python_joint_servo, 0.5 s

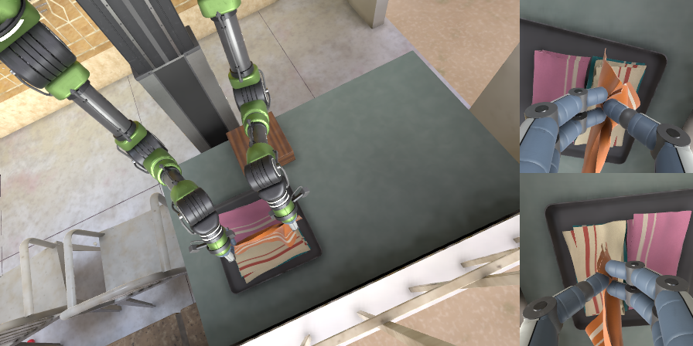R joints -20 11 103 -15 -76 -159, 563 -74 180, 0 0 -100, -100 5 0, 0, tips 0 -6 142, 12 8 144, -12 7 145. L joints -14 9 105 -12 -76 -161, 566 122 180, 0 -1 -100, 100 9 0, 0, tips 0 6 142, 12 -7 145, -12 -7 144. Torso joints 720. Base. Camera 813 118 1081, -43 -1 -90, 41 89 -20
right.servo_j([-0.350, 0.191, 1.795, -0.260, -1.335, -2.769])
right.gripper.move(0.000)
right.move_thumb(0.000, -0.006, 0.142)
right.move_index(0.012, 0.008, 0.144)
right.move_middle(-0.012, 0.007, 0.145)
left.servo_j([-0.247, 0.165, 1.828, -0.217, -1.327, -2.818])
left.gripper.move(0.000)
left.move_thumb(0.000, 0.006, 0.142)
left.move_index(0.012, -0.007, 0.145)
left.move_middle(-0.012, -0.007, 0.144)
torso.move(0.720)
base.move(0.000, 0.000, 0.000)

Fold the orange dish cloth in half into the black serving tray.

right.servo_j([-0.348, 0.164, 1.811, -0.268, -1.293, -2.761])
right.move_thumb(0.000, 0.008, 0.135)
right.move_index(0.012, -0.003, 0.140)
right.move_middle(-0.012, -0.005, 0.139)
left.servo_j([-0.263, 0.143, 1.836, -0.241, -1.282, -2.797])
left.move_thumb(0.000, -0.006, 0.135)
left.move_index(0.012, 0.004, 0.139)
left.move_middle(-0.012, 0.003, 0.139)
